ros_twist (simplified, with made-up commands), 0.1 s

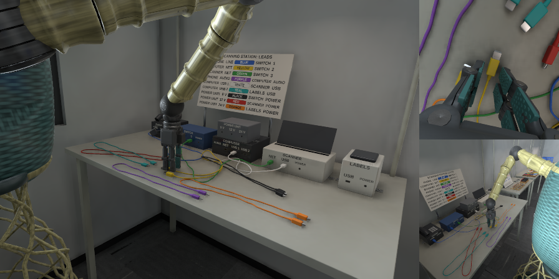R 576 -71 808, 0 1 -100, 94 34 0, 28. Base. Camera -68 -806 1188, 73 62 -27, 66 -75 4

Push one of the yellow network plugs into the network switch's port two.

twist: {linear: {x: 0.002, y: 0.004, z: -0.035}, angular: {x: 0.00, y: 0.00, z: 0.00}}
gripper: {position: 0.028}
cmd_vel: {linear: {x: 0.000, y: 0.000}, angular: {z: 0.00}}
